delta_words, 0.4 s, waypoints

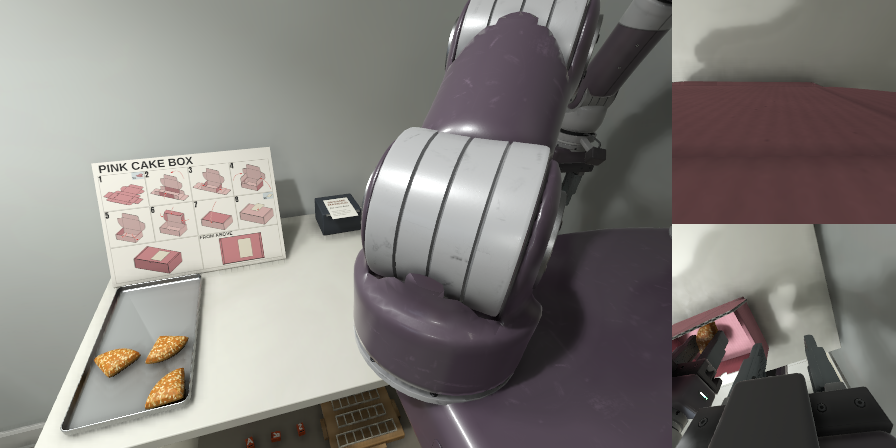R 479 351 664, 0 100 0, 100 0 7, 50. L 334 435 647, 0 99 16, 100 -1 6, 44. Base. Camera 1418, 0 53 85, 100 1 0

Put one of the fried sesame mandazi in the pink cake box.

R right 0 tipaway 0 L right 1 down 65 away 1 tipnear 1 tipleft 1 close 1 B500500500
